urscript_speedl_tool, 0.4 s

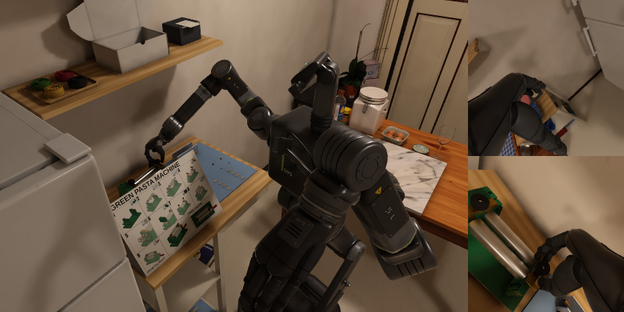R -366 946 1210, 1 100 1, -95 0 30, 24, tips 8 25 124, 32 61 126, 12 69 126, -10 41 62, -22 41 56. L 57 468 296, 0 100 0, 77 0 63, 96, tips 15 12 123, 21 -106 124, 4 -106 125, -13 -107 122, -28 -104 102. Base. Camera 1090, -1 61 79, 100 2 0

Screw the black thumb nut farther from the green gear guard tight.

speedl(in_tool([0.000, 0.000, 0.000, 0.00, 0.00, 0.00]), a=5) # right
rq_move(252) # right
set_thumb([0.019, 0.030, -0.004]) # right
set_index([-0.014, -0.013, -0.002]) # right
set_middle([-0.006, -0.024, -0.002]) # right
set_ring([0.000, 0.000, 0.000]) # right
set_little([0.000, 0.000, 0.000]) # right
speedl(in_tool([0.000, 0.000, 0.000, 0.00, 0.00, 0.00]), a=5) # left
rq_move(0) # left
set_thumb([0.000, 0.000, 0.000]) # left
set_index([0.000, 0.000, 0.000]) # left
set_middle([0.000, 0.000, 0.000]) # left
set_ring([0.000, 0.000, 0.000]) # left
set_little([0.000, 0.000, 0.000]) # left
set_base([0.000, 0.000, 0.000])
